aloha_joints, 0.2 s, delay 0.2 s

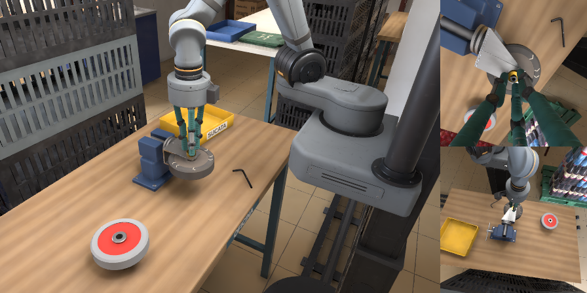R joints 8 -56 18 125 -11 43 -124, 410 191 171, 0 0 -100, -33 -94 0, 22. Torso joints 871. Base. Camera -8 778 649, 41 -73 -55, -86 -50 2
[0.138, -0.970, 0.307, 2.190, -0.197, 0.751, -2.162, 0.17, 0.871, 0.000, 0.000, 0.000]

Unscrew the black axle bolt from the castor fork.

[0.066, -0.873, 0.285, 2.227, -0.190, 0.733, -1.273, 0.17, 0.871, 0.000, 0.000, 0.000]
